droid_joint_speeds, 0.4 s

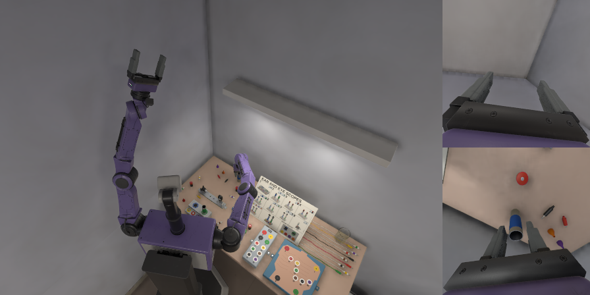R joints 93 15 52 38 -37 -72 19, 700 -228 85, 14 4 -99, -29 96 0, 43. L joints 163 5 82 26 63 3 -20, 341 89 1160, 36 -32 87, 69 -54 -48, 94. Torso joints 744. Base. Camera -432 -293 1577, 67 12 -73, 16 -99 -1

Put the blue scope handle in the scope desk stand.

[0.00, 0.00, 0.00, -0.01, 0.00, 0.00, 0.02, 0.97, 0.00, 0.00, 0.00, 0.00, 0.00, 0.00, 0.00, 0.00, 0.000, 0.000, 0.000, 0.000]
